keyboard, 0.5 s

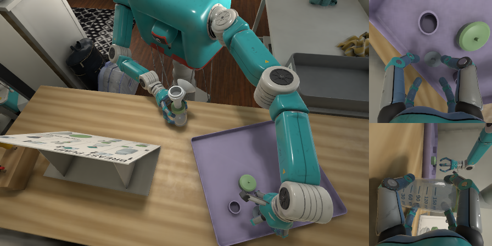R -44 610 385, 63 15 -76, -49 -69 -54, 76, tips 0 -48 123, 43 0 123, 0 41 122, -46 0 122. L 222 589 14, 1 100 -8, -40 8 91, 58, tips 0 35 123, 37 0 123, 0 -36 123, -36 0 123. Base. Camera 663, -3 87 49, 100 3 0

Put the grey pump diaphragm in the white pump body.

R> x15 L> d1 f32 w1 j1 x41 thumb 0 -19 0 index -18 0 0 middle 0 18 0 ring 17 0 0
